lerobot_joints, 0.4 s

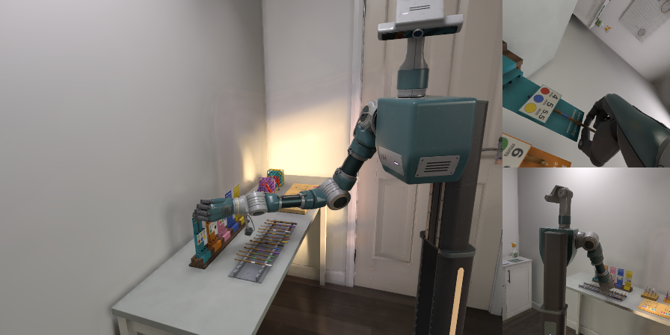R joints 17 21 -20 87 -24 -5 -37, 702 -175 198, 92 -40 -1, 39 91 9, 0, tips 17 36 106, 19 53 108, 7 44 70, -10 40 62, -21 39 56. Torso joints 792. Base. Camera 523 851 625, -3 -96 -26, -100 4 -5
{"j1.pos": 16.8, "j2.pos": 20.7, "j3.pos": -19.7, "j4.pos": 86.6, "j5.pos": -24.0, "j6.pos": -4.8, "j7.pos": -37.4, "grip.pos": 0, "thumb_x.pos": 17.5, "thumb_y.pos": 36.1, "thumb_z.pos": 106.0, "index_x.pos": 18.9, "index_y.pos": 52.6, "index_z.pos": 108.2, "middle_x.pos": 6.7, "middle_y.pos": 43.6, "middle_z.pos": 70.3, "ring_x.pos": -9.5, "ring_y.pos": 40.4, "ring_z.pos": 62.1, "little_x.pos": -21.4, "little_y.pos": 39.3, "little_z.pos": 56.4, "t1.pos": 792.2, "forward.pos": 0.0, "left.pos": 0.0, "turn_left.pos": 0.0}

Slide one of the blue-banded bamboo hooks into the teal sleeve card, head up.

{"j1.pos": 17.1, "j2.pos": 23.9, "j3.pos": -22.8, "j4.pos": 90.1, "j5.pos": -20.5, "j6.pos": -9.9, "j7.pos": -35.2, "grip.pos": 1, "thumb_x.pos": 17.5, "thumb_y.pos": 35.1, "thumb_z.pos": 106.0, "index_x.pos": 19.0, "index_y.pos": 53.6, "index_z.pos": 108.1, "middle_x.pos": 6.6, "middle_y.pos": 43.6, "middle_z.pos": 70.7, "ring_x.pos": -9.6, "ring_y.pos": 40.5, "ring_z.pos": 62.3, "little_x.pos": -21.1, "little_y.pos": 39.3, "little_z.pos": 57.1, "t1.pos": 792.3, "forward.pos": 0.1, "left.pos": 0.1, "turn_left.pos": 0.0}
